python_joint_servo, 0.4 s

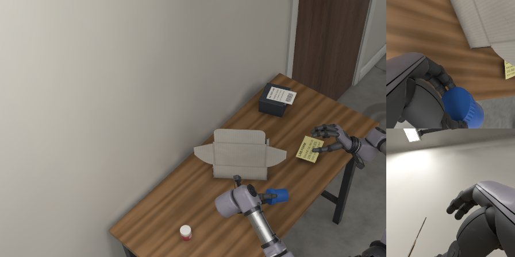R joints 35 13 41 136 -80 -104, 627 -133 206, 42 90 -10, 15 4 99, 70, tips 15 5 125, 24 89 125, 5 89 125, -11 40 66, -27 37 59. L joints 24 6 92 49 -101 74, 541 130 159, -22 -94 -28, -53 -12 84, 47, tips 15 -12 124, 23 -75 125, 5 -74 125, -12 -43 56, -28 -40 51. Torso joints 522. Base. Camera -271 745 1702, 60 -27 -75, -48 -87 -8
right.servo_j([0.618, 0.225, 0.715, 2.372, -1.399, -1.809])
right.gripper.move(0.070)
right.move_thumb(0.015, 0.005, 0.125)
right.move_index(0.024, 0.089, 0.125)
right.move_middle(0.005, 0.089, 0.125)
right.move_ring(-0.011, 0.040, 0.066)
right.move_little(-0.027, 0.037, 0.059)
left.servo_j([0.419, 0.099, 1.606, 0.856, -1.762, 1.287])
left.gripper.move(0.047)
left.move_thumb(0.015, -0.012, 0.124)
left.move_index(0.023, -0.075, 0.125)
left.move_middle(0.005, -0.074, 0.125)
left.move_ring(-0.012, -0.043, 0.056)
left.move_little(-0.028, -0.040, 0.051)
torso.move(0.522)
base.move(0.000, 0.000, 0.000)

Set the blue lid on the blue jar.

right.servo_j([0.650, 0.180, 0.602, 2.322, -1.756, -1.696])
right.move_thumb(0.015, 0.004, 0.125)
right.move_little(-0.027, 0.037, 0.060)
left.servo_j([0.432, -0.088, 1.643, 0.854, -1.838, 1.826])
left.gripper.move(0.032)
left.move_thumb(0.018, -0.044, 0.117)
left.move_index(0.022, -0.058, 0.121)
left.move_middle(0.005, -0.061, 0.121)
left.move_ring(-0.012, -0.042, 0.056)
